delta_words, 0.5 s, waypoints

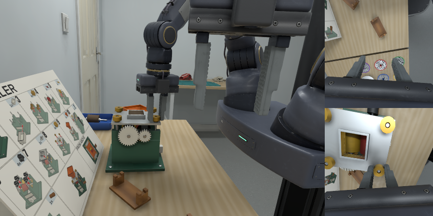R -8 188 580, 0 100 0, 92 0 38, 23. L 82 53 236, 0 100 0, 99 0 -12, 60. Base. Camera 345, 2 27 96, 100 -6 0

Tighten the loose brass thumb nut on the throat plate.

R right 1 near 1 cw 36 open 13 B500500500
